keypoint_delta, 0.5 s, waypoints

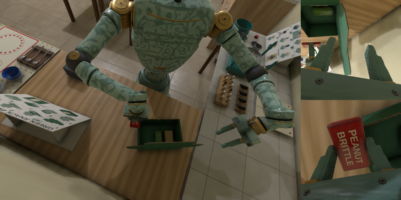R 6 702 240, -1 100 0, 100 1 -10, 49. L 370 568 119, -66 71 -23, 2 -29 -96, 50. Base. Camera 1587, 10 89 45, 99 -12 0

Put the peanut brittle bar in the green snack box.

R572501451506501491497500508 L500500500 B500500500
